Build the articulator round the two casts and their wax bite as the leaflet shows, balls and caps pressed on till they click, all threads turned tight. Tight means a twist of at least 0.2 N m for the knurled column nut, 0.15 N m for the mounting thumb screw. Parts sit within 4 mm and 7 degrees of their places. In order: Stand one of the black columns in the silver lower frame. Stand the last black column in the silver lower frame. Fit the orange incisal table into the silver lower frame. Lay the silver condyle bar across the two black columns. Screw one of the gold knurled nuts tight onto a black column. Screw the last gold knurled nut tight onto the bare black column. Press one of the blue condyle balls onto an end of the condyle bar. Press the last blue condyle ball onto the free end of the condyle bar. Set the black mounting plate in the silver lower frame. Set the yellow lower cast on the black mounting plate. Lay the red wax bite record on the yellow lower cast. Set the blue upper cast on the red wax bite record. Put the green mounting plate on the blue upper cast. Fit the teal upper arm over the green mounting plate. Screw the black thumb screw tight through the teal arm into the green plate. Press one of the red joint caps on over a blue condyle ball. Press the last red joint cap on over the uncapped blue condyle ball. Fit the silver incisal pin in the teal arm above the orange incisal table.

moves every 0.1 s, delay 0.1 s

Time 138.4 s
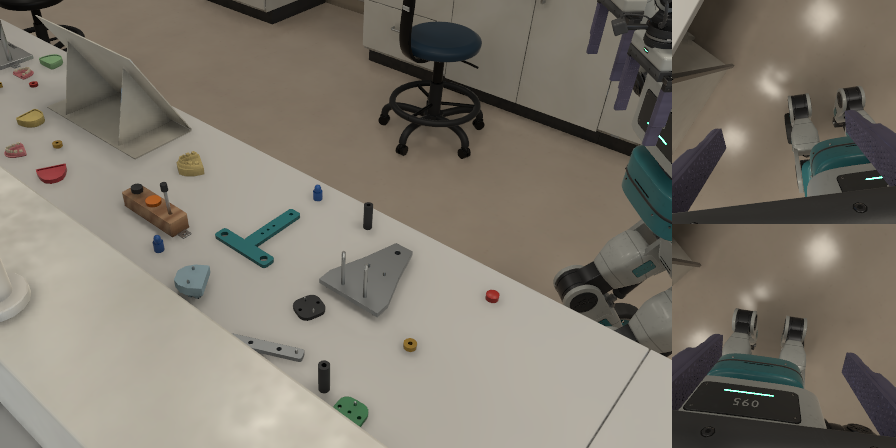C539 R646666602500600500492500600128e676628664 L644671544500600500492500600128e696634498

hold
R500498500 L500498500
R500494500e500494500 L500494500e500494500
R500489500e500487501 L500489500e500487499
R500483500e500482501 L500483500e500482499
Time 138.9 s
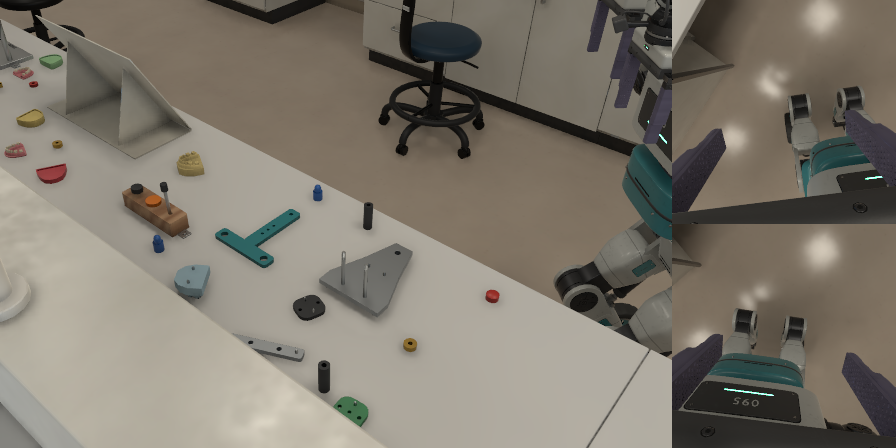C539 R646664602500600500492500600128e676627664 L644669544500600500492500600128e696633499

R500478500e500480499 L500479500e500480500
R500474500e500479498 L500474500e500479502
R500476500e500479498 L500475500e500479502
R500479500e500480500 L500479500e500480501
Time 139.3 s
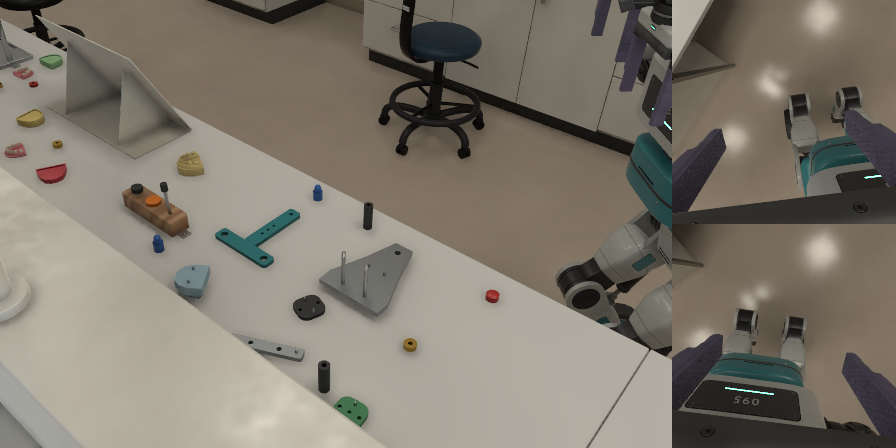C539 R646654602500600500492500600128e676618664 L644658544500600500492500600128e696624499

R500480500e500480500 L500481500e500480500
R500480500e500480500 L500480500e500480500
R500481500e500480501 L500481500e500480500
R500481500e500480500 L500481500e500480500
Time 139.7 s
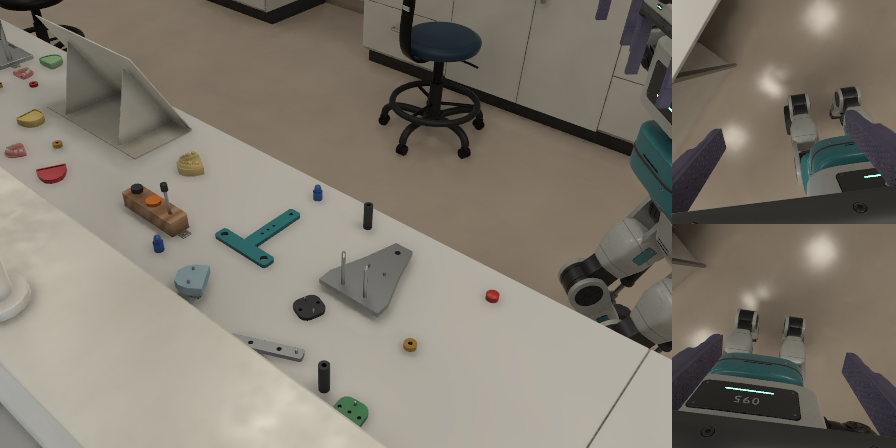C539 R646644602500600500492500600128e676609663 L644649544500600500492500600128e696615499

R500480500e500480500 L500480500e500480500
R500480500e500480500 L500479500e500480500
R500480500e500480500 L500480500e500480500
R500481500e500480500 L500481500e500480500
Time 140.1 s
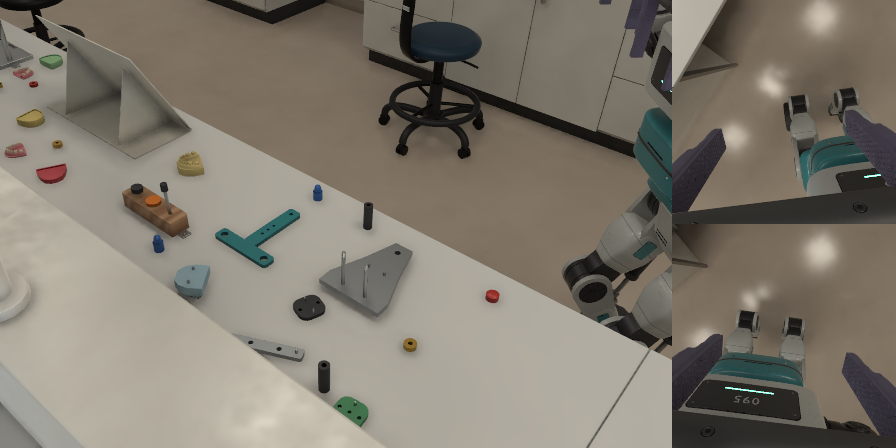C539 R646635602500600500492500600128e676600663 L644640544500600500492500600128e696606499

R500480500e500480500 L500481500e500480500
R500480500e500480500 L500480500e500480500
R500481500e500480501 L500481500e500480499
R500481500e500480501 L500481500e500480499
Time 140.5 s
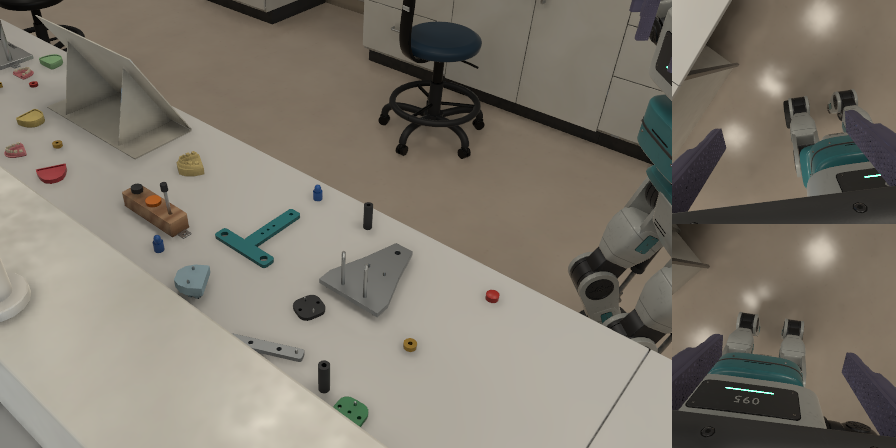C539 R646627602500600500492500600128e676591663 L644631544500600500492500600128e696597499

R500483500e500480502 L500483500e500480499
R500488500e500482503 L500487500e501483498
R500494500e500489502 L500493500e500490498
R500498500
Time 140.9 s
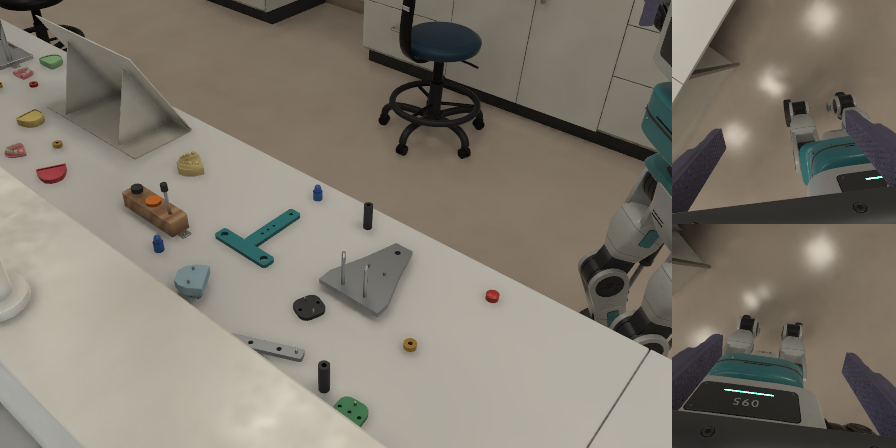C539 R646620602500600500492500600128e676583664 L644625544500600500492500600128e696588499

hold
hold
R500499500
hold
B503500499
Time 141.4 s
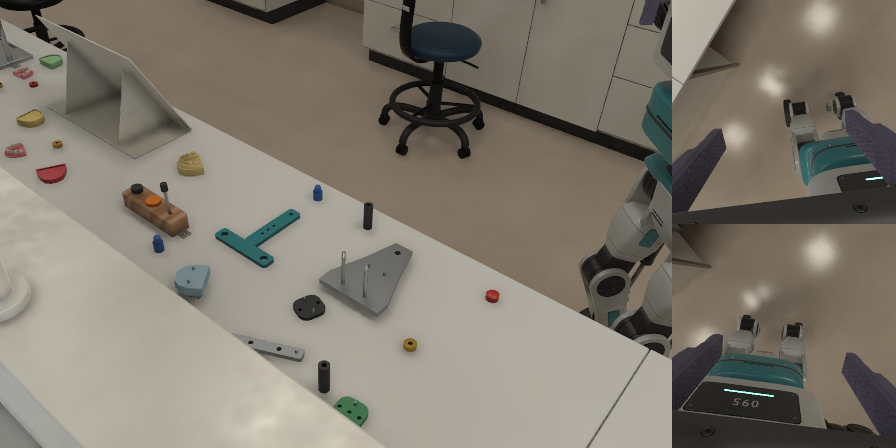C539 R646620602500600500492500600128e676582664 L644625544500600500492500600128e696588498

B511500497
B522500493
B533500490
B543499487
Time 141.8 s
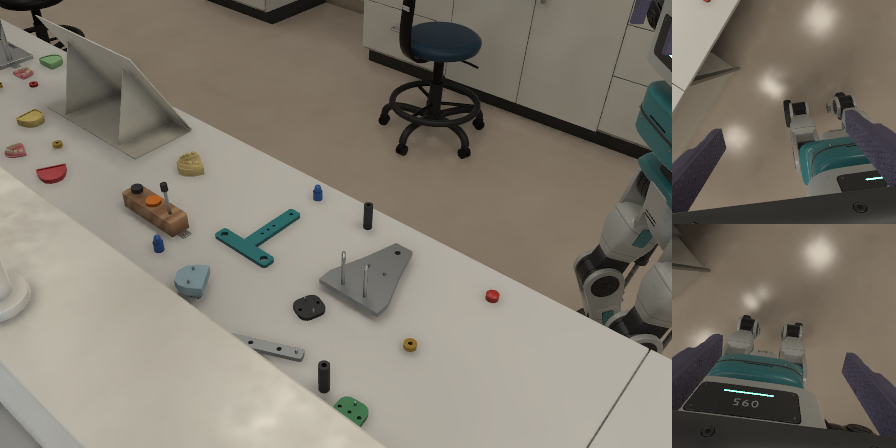C539 R640620603499600500493500600128e672582664 L638625545499600500493500600128e691588498

B551499484
B557499482
B561499481
B564499480
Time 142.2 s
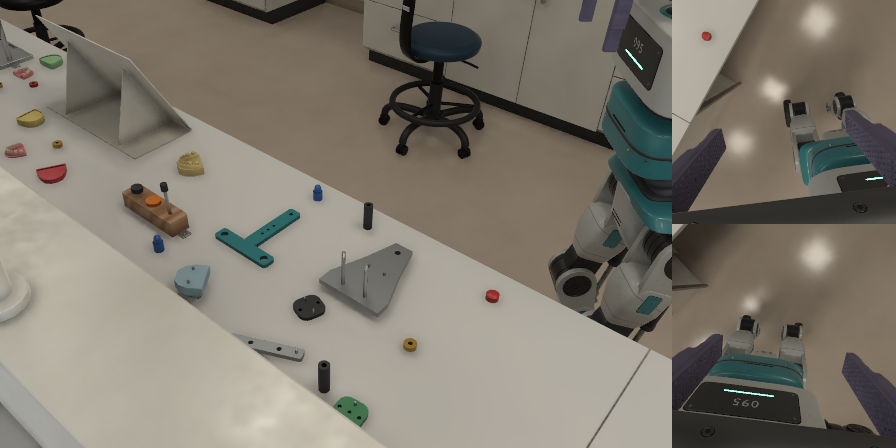C539 R617620606500600500498500600128e654582666 L611625548500600500499500600128e664588499

B564499480
B562499480
B558499482
B551499484
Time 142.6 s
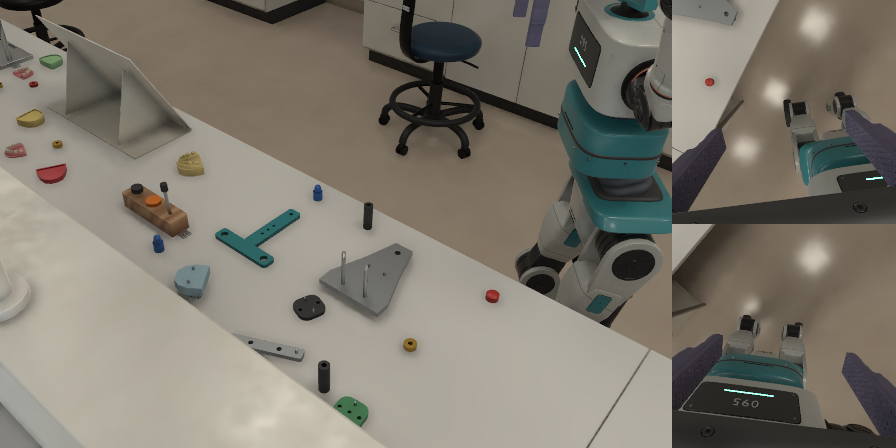C539 R592620610500600500504500600128e630582668 L583625553500600500504500600128e630588501

B544499486
B535499489
B524500492
B513500496
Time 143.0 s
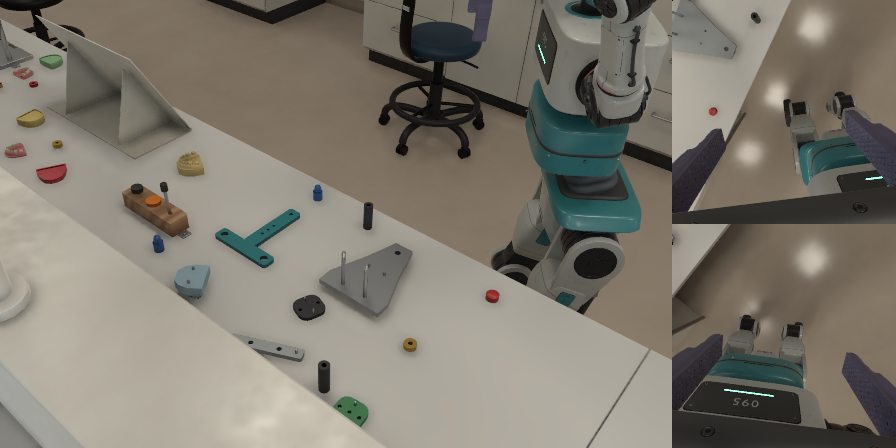C539 R571620616500600500509500600128e613582671 L560625558500600500509500600128e605588504

B506500501
B508500510
B517501522
B529501535
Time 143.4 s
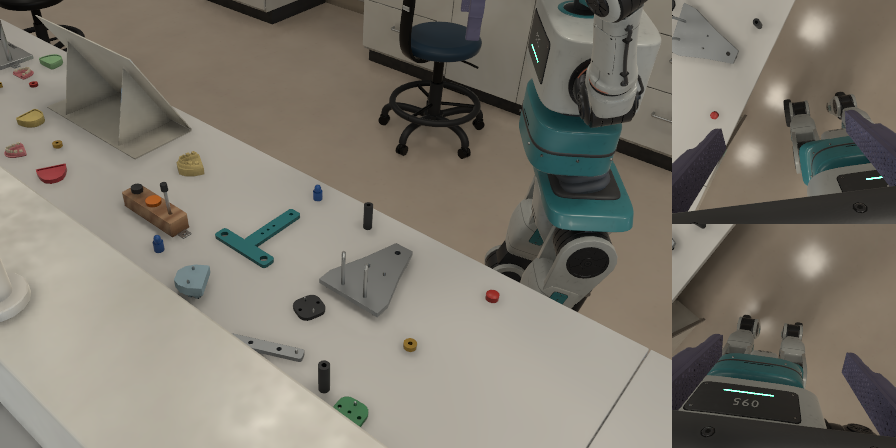C539 R568620615500600500507500600128e608582672 L558624557500600500507500600128e601588505

R496501499 B539501546
L498501499 B546502555
R499500499 B552503562
B557504568
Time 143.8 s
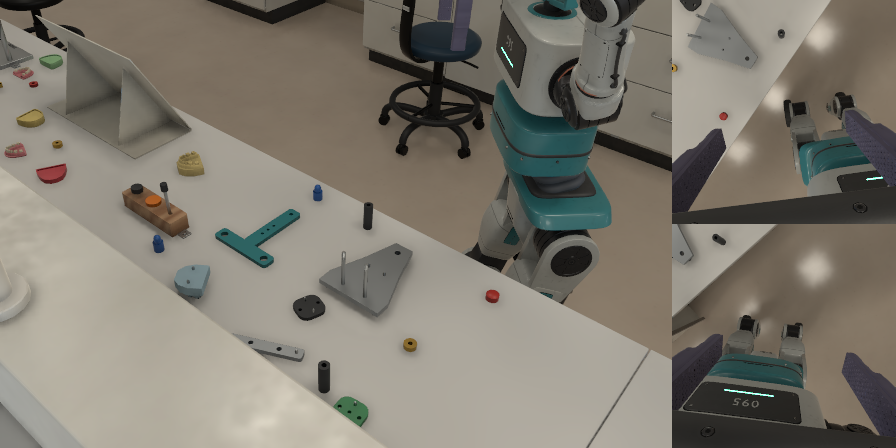C539 R547620604500600500492500600128e582582667 L546625545500600500492500600128e598588500

B560504573
B561504575
L501500499 B561504574
B559504571
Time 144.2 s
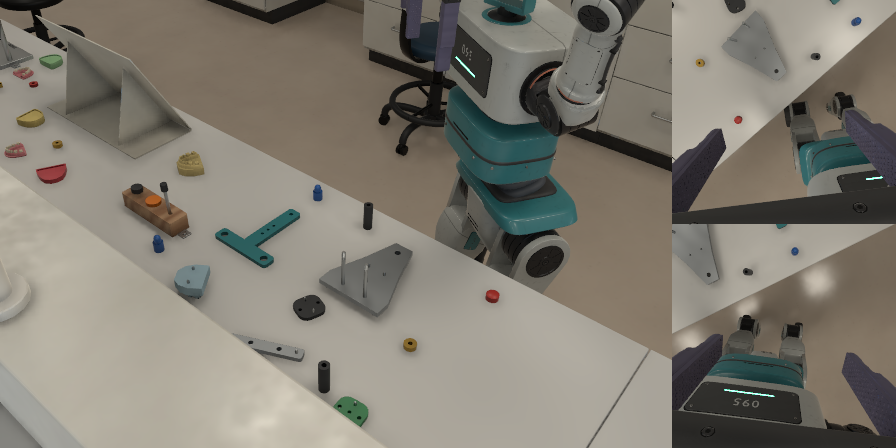C539 R521620581500600500470500595128e542582651 L533625524500600500470500595128e594588492

B555504566
B549503560
B543502552
L501499501 B535502543
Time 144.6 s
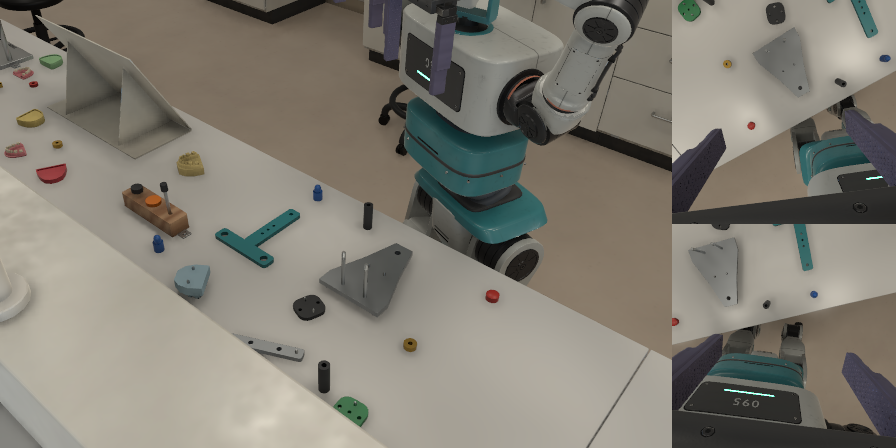C539 R503620556500600500451500587128e508582628 L526625503500600500451500587128e592588484

B526501532
B515500520
L501499502 B506500508
R501499503 L501499503
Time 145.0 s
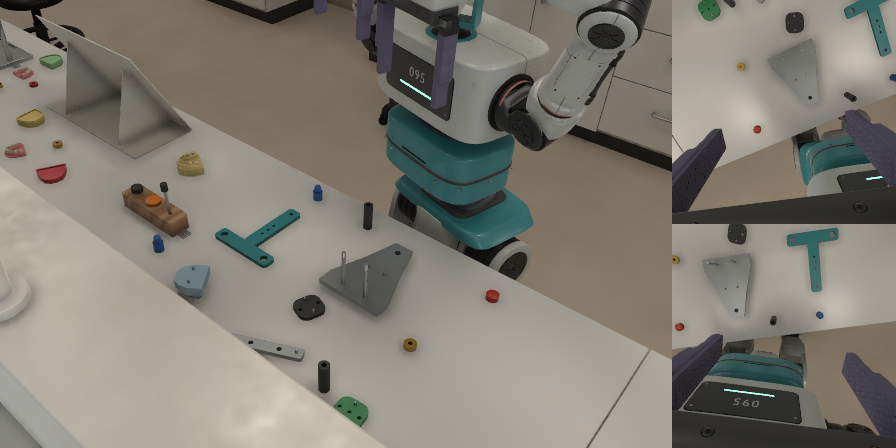C539 R497620545500600501444500583128e493582614 L524625493500600500444500583128e592588479

hold
hold
hold
hold
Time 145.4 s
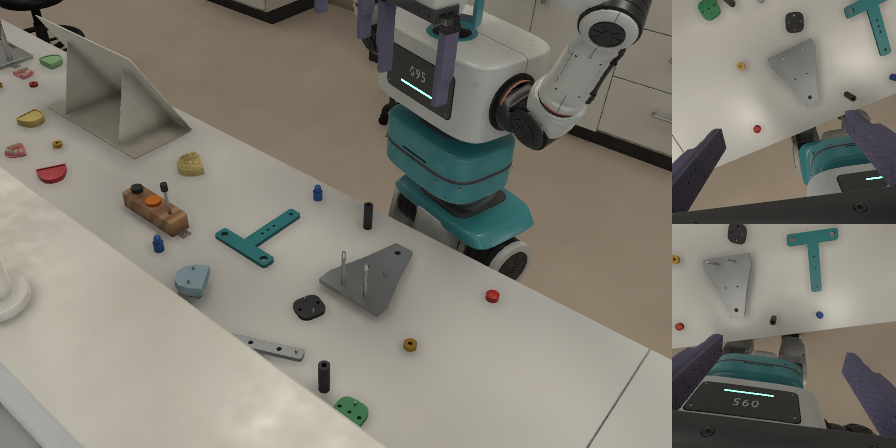C539 R497620545500600500444500583128e493582614 L525625494500600500444500583128e592588480

hold
R487510501500502500460 L498514509500505500460e497506490
R474521503500504500460 L496530518500510500460e493513480
R464528503500505500460 L494540523500513500460e487518476
R460530504500505500460 L494544526500514500500e484517479
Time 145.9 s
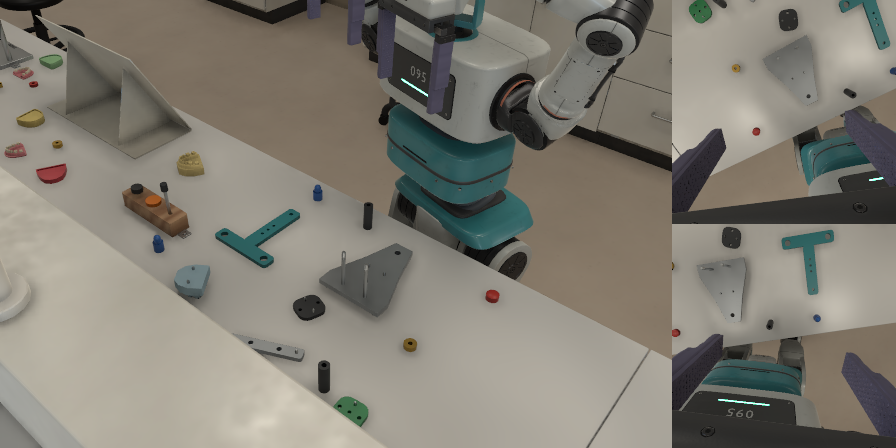C539 R492624546500600500447500585118e490583616 L524631498500600500451500587128e590590475

R459531504500506500460 L495545527501515500460e485511487
R459532504500506500500 L495545527501515500460e485506494
R459532505500506500500 L494546528501515500460e482504497
R458532505500506501500 L494546528501515500477e479504499
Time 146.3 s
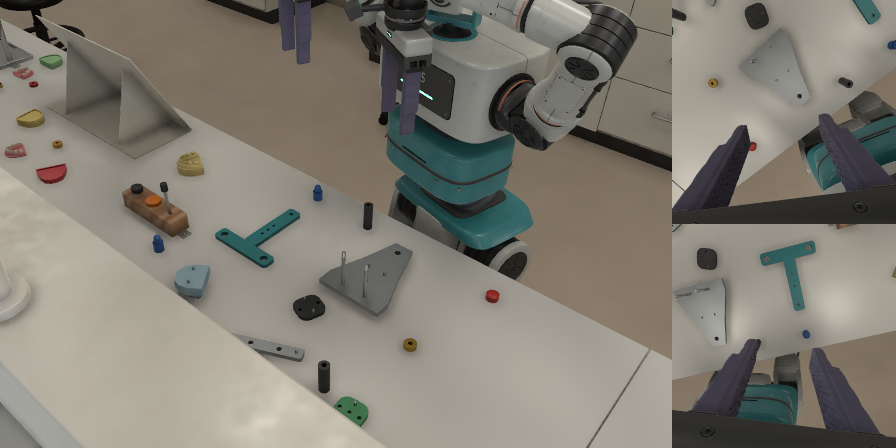C539 R473638548500600500454500589056e480588620 L521651510500600499471501596063e583595469

R458532504500506501500 L494545527501515500500e476504501
R459532504500506500500 L494545527500515500500e473504504
R459531504500505500500 L494545527500515500500e469504506
R459531504500505501500e480519501 L494545527501515500500e467505508
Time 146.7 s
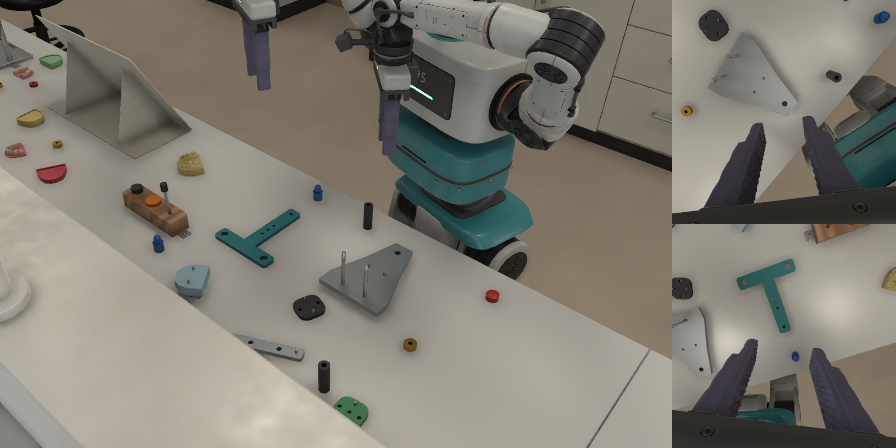C539 R455653550501600500463500593056e472595622 L519672522500600499495501600040e572597470

R459532504499506501500e477523501 L495545527501515501500
R459532504500506501500 L495546527501515501500
R459531504500506501500e481523497 L494546528500515500500
R459531503500506500500e480526496 L494545527500515500500
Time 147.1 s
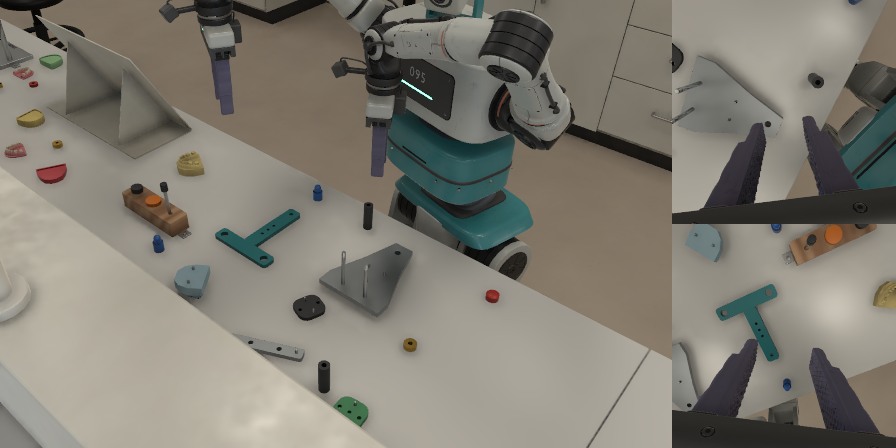C539 R436667552500600500471500596056e463604621 L516693534500600500518500598040e556600476

R458532504499506500500e484523494 L494545527501515501500
R458532504500506501500e487522492 L494545526501514501500
R459532504500506501500e485527491 L496539517500509500500
R460532504500506501500e486528488 L498531508500504500500
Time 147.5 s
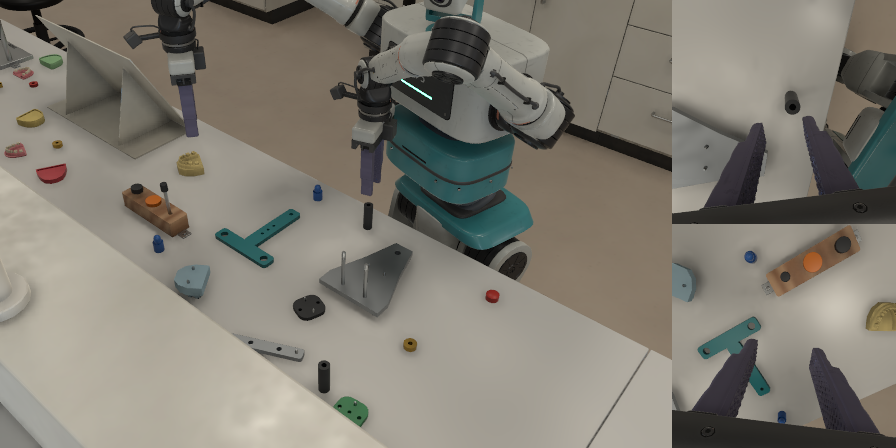C539 R418681553501600500480500598056e455615618 L514713546500600500540500592040e537606487

R460533504500506501500e490526485 L499518502
R462534503500505501500e492525481 L500505500501500501500
R467538503500504501500
R473543502500504501500
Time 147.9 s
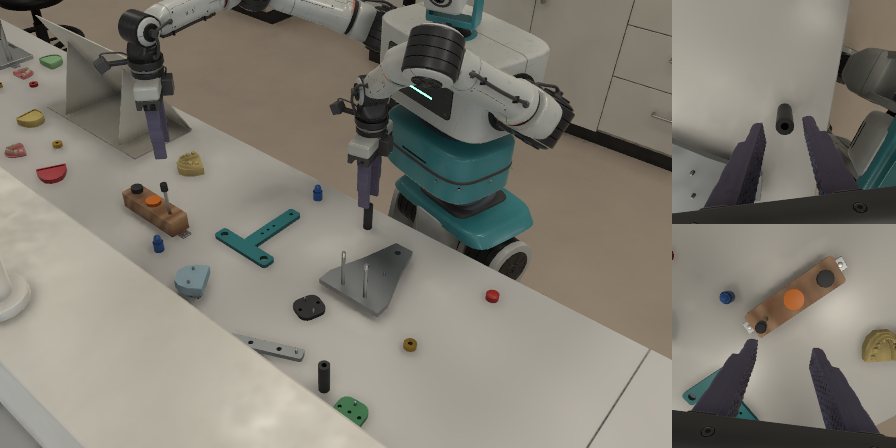C539 R400696555501600500489500599056e450627611 L513722548500600500544500590040e532610491

R481548501
R489549500499501501500
R495541499
R498531500
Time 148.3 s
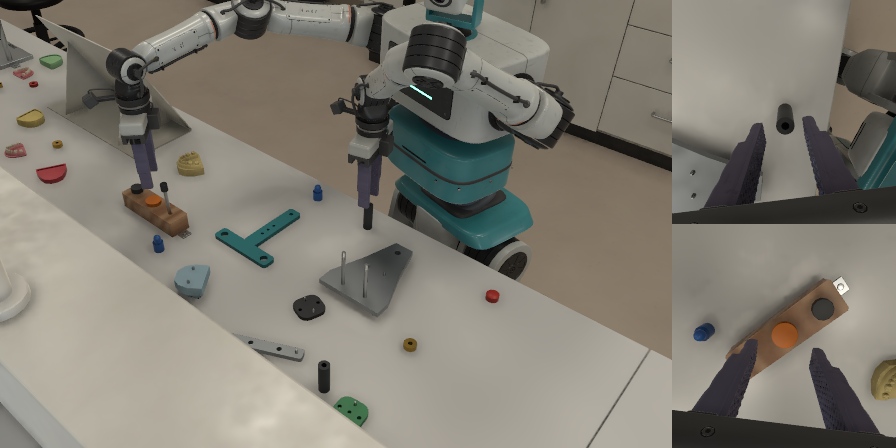C539 R391717556501600500493500600056e447641605 L513722548500600500543500590040e532610491

R500517500
R500505500
hold
hold
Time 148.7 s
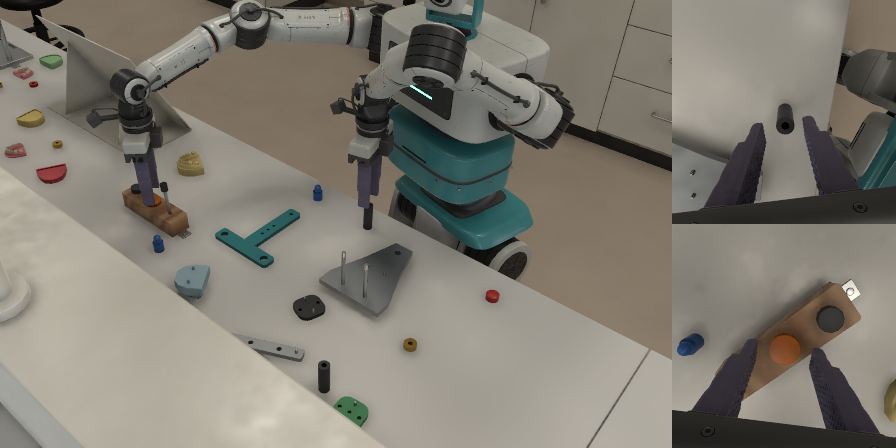C539 R391726556500600500493500600056e447645605 L513722548500600500543500590040e532610491

R500506500 L500511501
R500512500501501500500 L500522501500501500500
R501513500 L500525500
R501509500 L501521500
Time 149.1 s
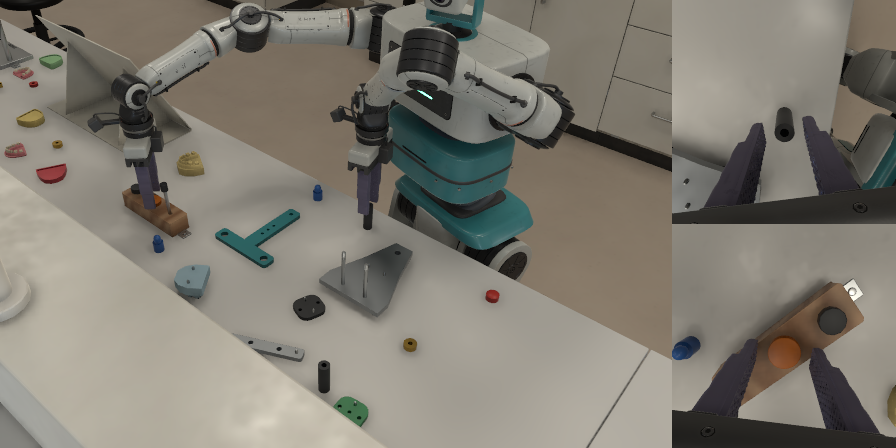C539 R391729556500600500493500600056e447646604 L513728549500600500544500590040e530612492

R500505501 L501512500
hold
hold
R501499499500500500460 L500499500500500500460
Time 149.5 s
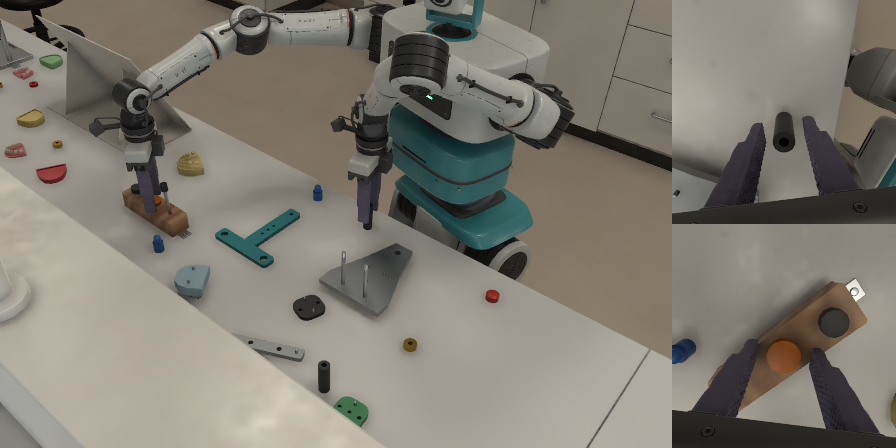C539 R391731557500600501493499600056e447648604 L514733549500600500544500590040e527615494

R501500499500500500460
R500500500500500500460 L500500500
hold
hold
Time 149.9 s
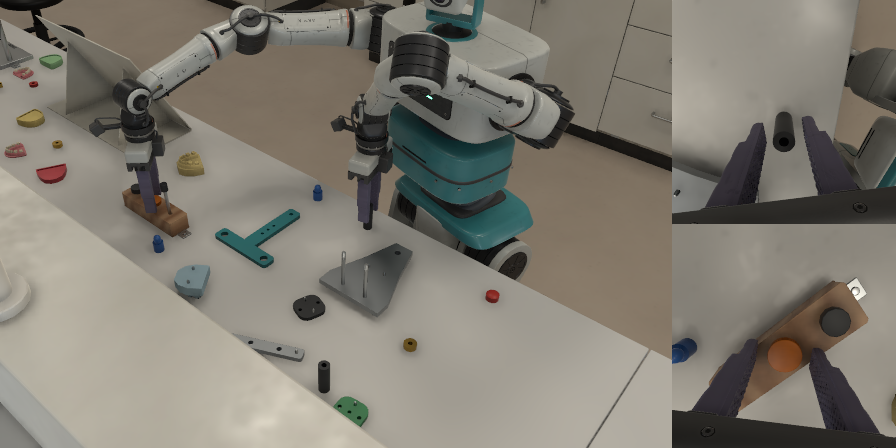C539 R391731556500600501493499600046e447648604 L514732549500600500544500590028e527615494

R500500500500500500465
hold
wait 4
R500486501 L499485498500499500500
R503473503 L498470493500495500500e517484487
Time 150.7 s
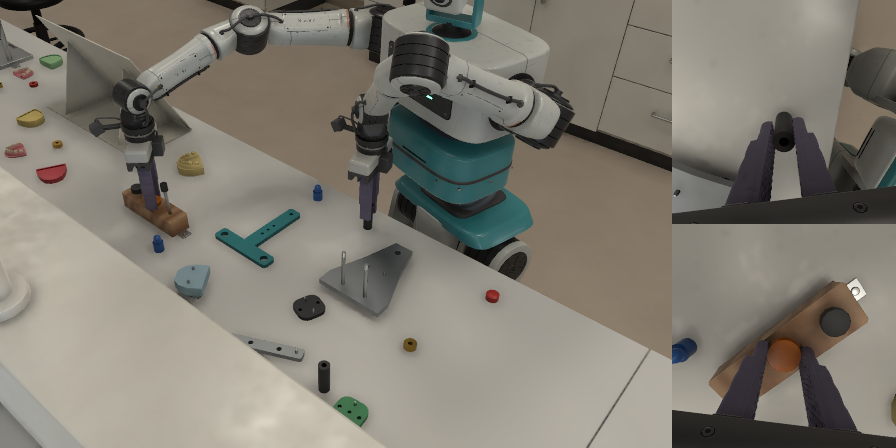C539 R391730556500600501493499600034e447648604 L514732548500600500544500590020e527615494

R515474513 L495468479500485500500e525482479
R528484522 L491473465500475500500e529485472
R537492520 L488476458500470499500e531488470
R542497511e503488536 L488477456500469499500
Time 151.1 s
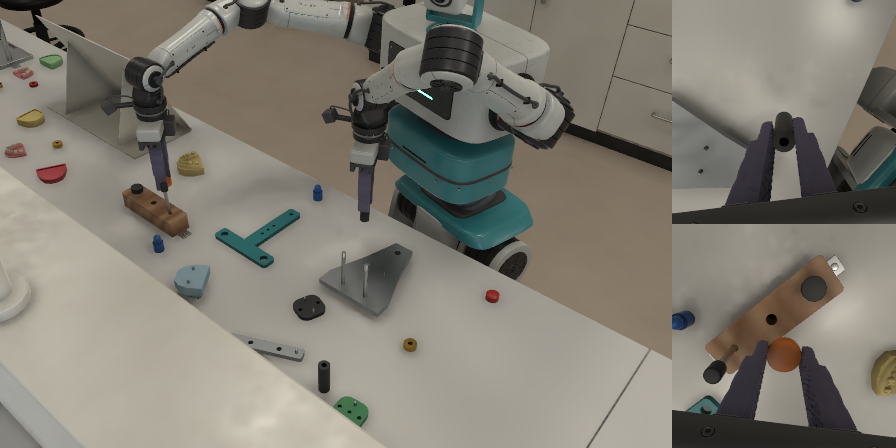C539 R400721563499600500493500600034e446638617 L510718537500600500518500598020e538608484

R543500495500500499500 L488478455499469500500
R540501482 L488478455499468500500
R531502478 L488478455499468500500
R521502480 L488478455499469500500e525493489
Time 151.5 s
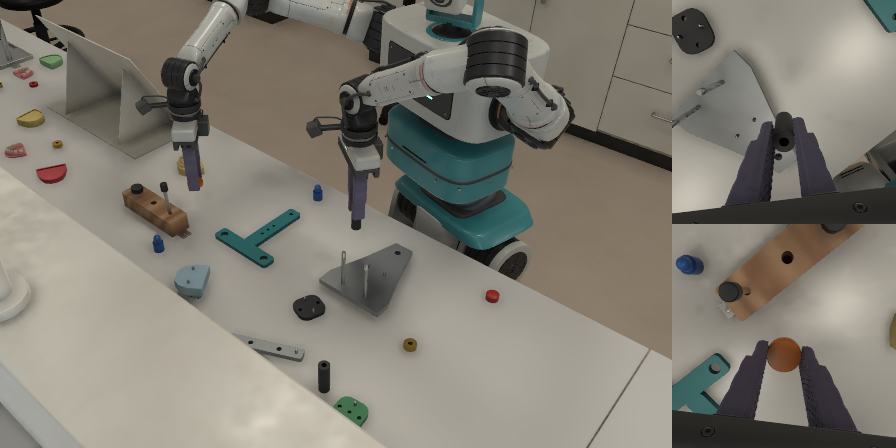C539 R416721561499600500493500600034e447634626 L506709520500600501475499597020e552605473

R511502489 L487478456499469500500e522499487
L488481459499471500500e517506484
L492496469500479500500e508511486
L495509481499487500500e500514488
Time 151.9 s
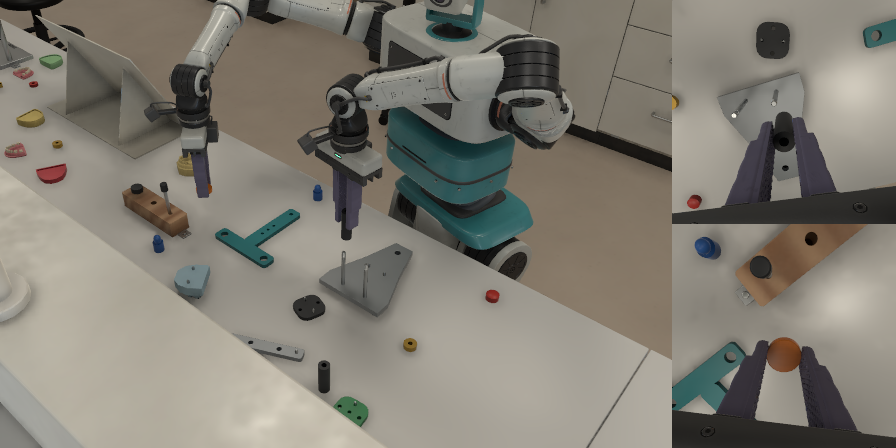C539 R421721555500600500493500600034e447633623 L500700499500600501430500572020e562605467

L497511492499494500500
L499507499
R500499500 L500504501
hold
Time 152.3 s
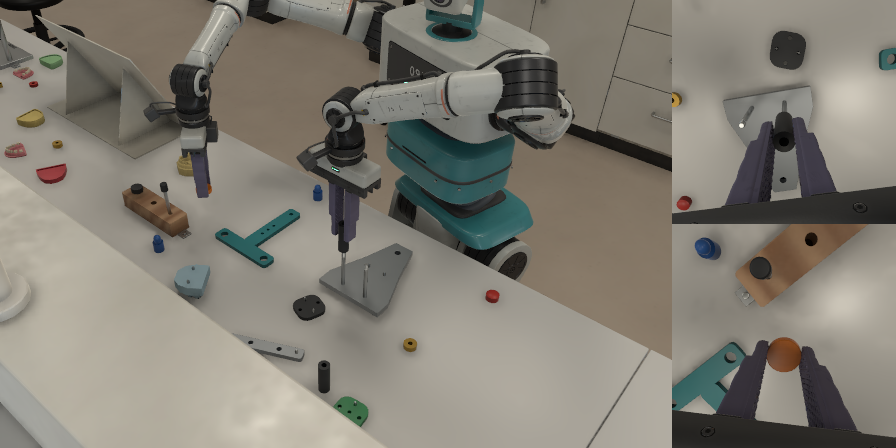C539 R421721555500600500493500600034e447633623 L499704495500600500425500566020e561609463

L500500500
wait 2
L500501500
L500503501
L501505501
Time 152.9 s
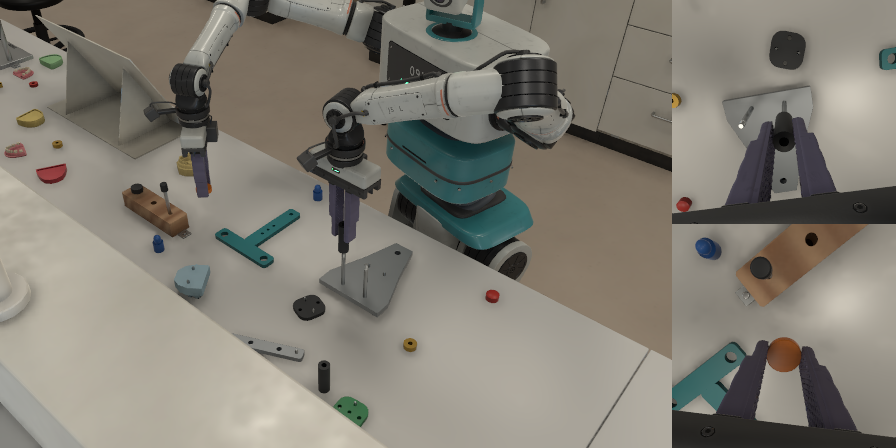C539 R421721555500600500493500600034e447633623 L499704495500600500425500566020e561609463

L500505500
L500505500
L500505500
L500505500
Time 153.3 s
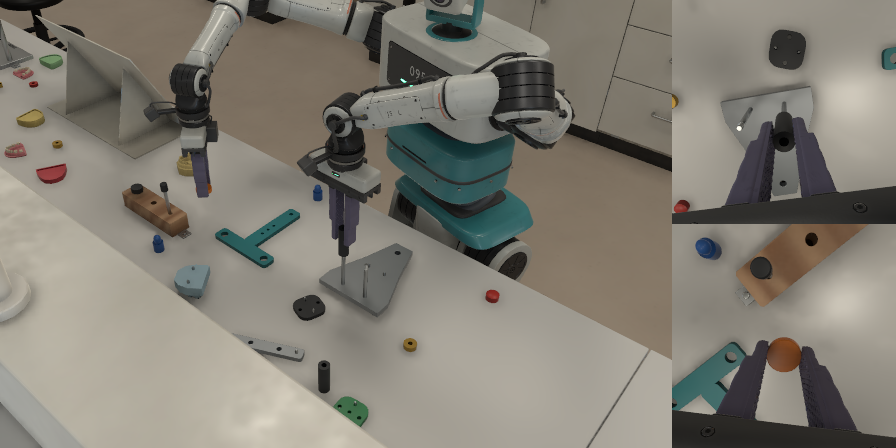C539 R421721555500600500493500600034e447633623 L499707496500600500425500566020e560610463

L500505500
L500505500
L500505500e500506496
L500503500
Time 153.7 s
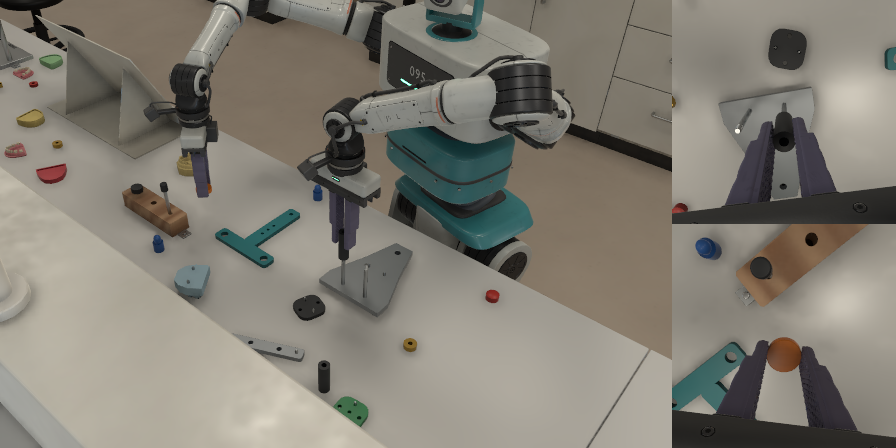C539 R421721555500600500493500600034e447633623 L499709496500600500425500566020e559611463

hold
R500500500
hold
L500502500
L500510500
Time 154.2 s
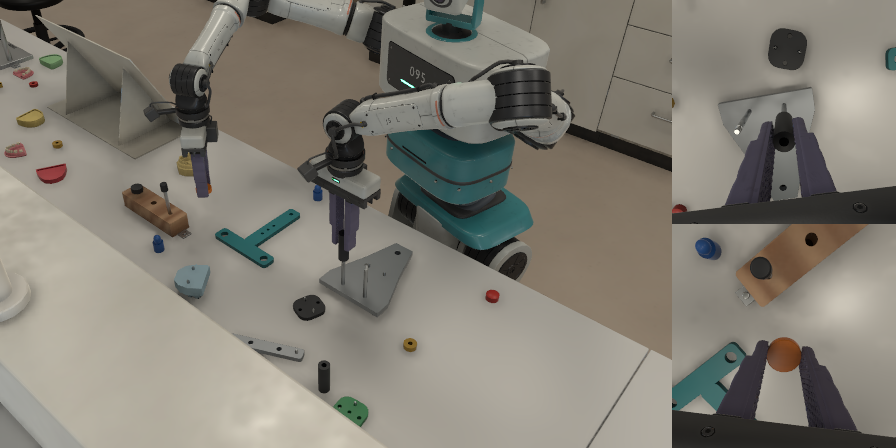C539 R421721555500600500493500600034e447633623 L499710496500600500425500566020e559612462

L500519500
L500524500e493514494
L500524500e494519491
L500522500500500501500
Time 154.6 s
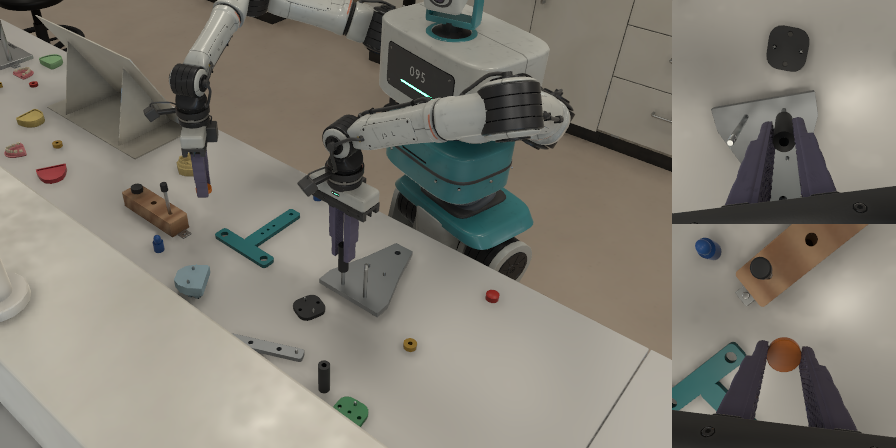C539 R421721555500600500493500600034e447633623 L499718496500600500425500566020e557616461

L500520500
L500515500
L500510500e497510496
L500505500
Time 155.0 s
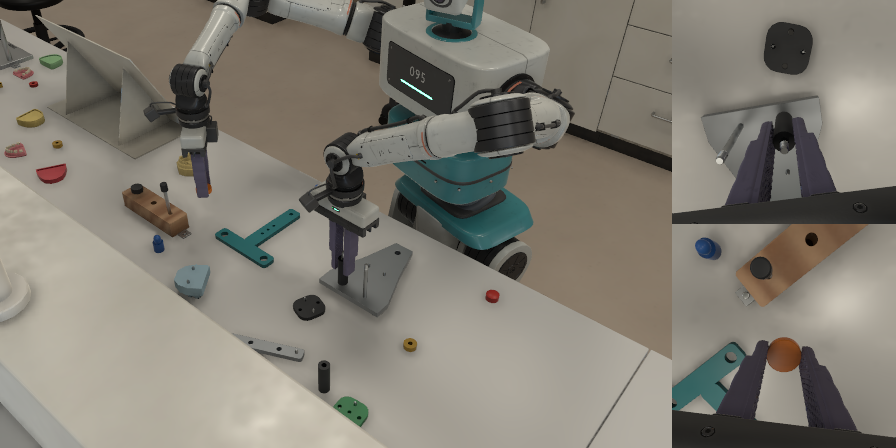C539 R421721555500600500493500600034e447633623 L499726496500600500425500566020e554622459

hold
hold
L500500500500500500514
hold
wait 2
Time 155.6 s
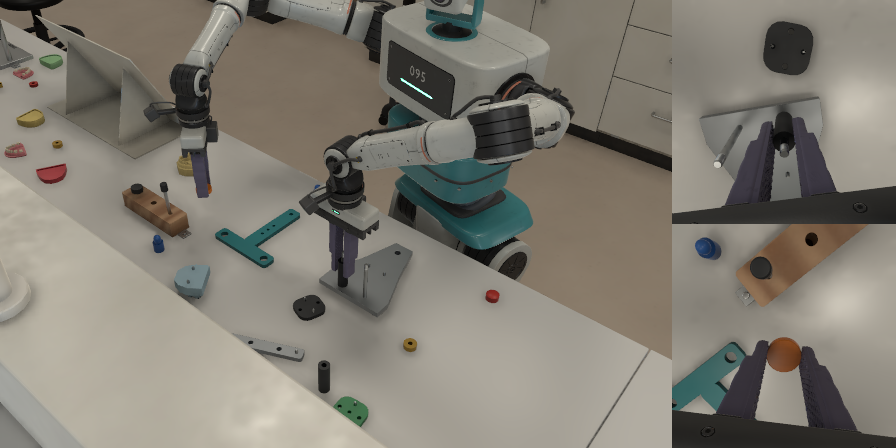C539 R421721555500600500493500600034e447633622 L499727495500600500425500566020e554624458

hold
hold
L500497500
L500484500
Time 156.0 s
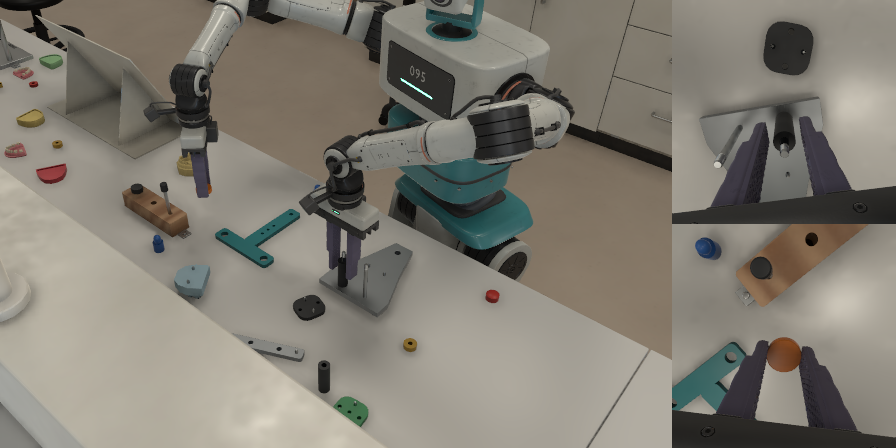C539 R421721555500600500493500600034e447633622 L499727495500600500425500566034e554624458

L500470500
L500461495500498500500
L499460487500495500507
L496477472500489499500e516493497
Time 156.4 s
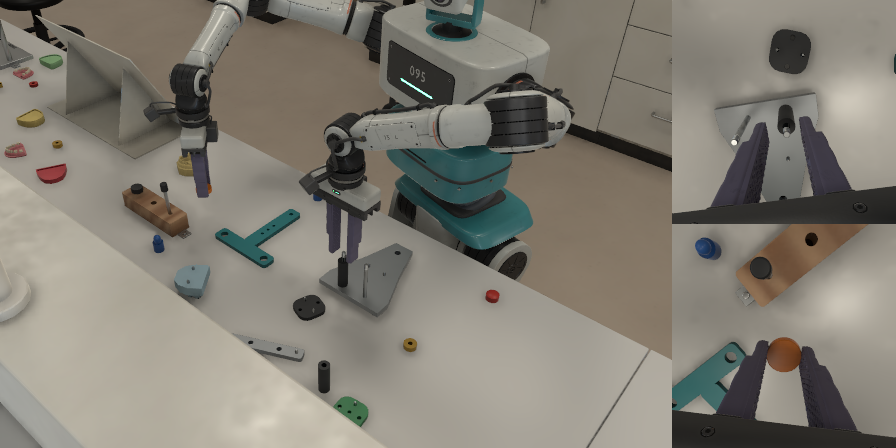C539 R421721555500600500493500600034e447633622 L499713494499600500423499564034e559619458

L494497457500484499500e512502494
L493506450500482500500e510510491
L493507449500481500500e509519487
L493507449500481500500e506519489
